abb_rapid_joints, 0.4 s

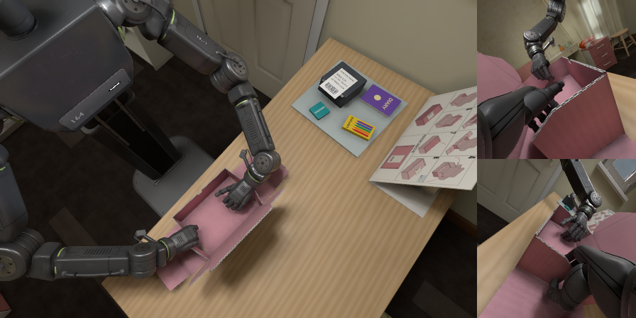R joints 35 41 -64 90 83 -45 -50, 443 -103 800, 1 8 -100, 21 97 8, 0, tips 15 30 89, 17 42 90, 4 38 50, -9 36 47, -18 35 43. L joints 34 27 -54 64 102 -63 -79, 458 71 789, -16 -28 -95, -6 96 -28, 0, tips 56 -75 72, 19 -50 97, 4 -46 99, -10 -45 96, -25 -44 85. Torso joints 793. Base. Camera 656 -3 1669, -30 21 -93, 73 67 -8
T_ROB_R: MoveAbsJ [34.5,41.0,-64.1,89.6,82.7,-44.7,-50.3], vmax, fine, tool0;
T_ROB_R: g_MoveTo 0.0;
T_ROB_R: Set_thumb [15.4,29.7,89.4];
T_ROB_R: Set_index [16.8,41.6,90.4];
T_ROB_R: Set_middle [4.4,38.1,49.9];
T_ROB_R: Set_ring [-8.6,35.7,47.2];
T_ROB_R: Set_little [-18.3,35.3,42.9];
T_ROB_L: MoveAbsJ [34.5,26.6,-53.7,64.5,102.2,-62.7,-78.8], vmax, fine, tool0;
T_ROB_L: g_MoveTo 0.0;
T_ROB_L: Set_thumb [56.2,-74.9,72.3];
T_ROB_L: Set_index [19.0,-49.7,97.4];
T_ROB_L: Set_middle [4.4,-46.2,99.5];
T_ROB_L: Set_ring [-9.7,-44.5,96.5];
T_ROB_L: Set_little [-25.0,-43.9,85.1];
Set_torso [792.7];
Set_base [0.0,0.0,0.0];

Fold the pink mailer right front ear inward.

T_ROB_R: MoveAbsJ [33.9,40.7,-64.4,89.1,81.8,-43.7,-50.6], vmax, fine, tool0;
T_ROB_R: g_MoveTo 0.5;
T_ROB_R: Set_thumb [16.2,44.7,81.5];
T_ROB_R: Set_index [18.6,29.3,81.4];
T_ROB_R: Set_middle [5.3,37.8,53.2];
T_ROB_R: Set_ring [-8.9,35.0,47.8];
T_ROB_R: Set_little [-18.0,35.3,43.0];
T_ROB_L: MoveAbsJ [29.0,25.2,-47.4,61.4,107.4,-61.6,-98.0], vmax, fine, tool0;
T_ROB_L: Set_thumb [56.4,-74.7,72.4];
T_ROB_L: Set_index [18.9,-49.7,97.7];
T_ROB_L: Set_middle [4.4,-51.8,104.0];
T_ROB_L: Set_ring [-10.2,-47.3,97.9];
T_ROB_L: Set_little [-25.8,-44.1,85.1];
Set_torso [791.3];
Set_base [0.1,0.0,0.0];
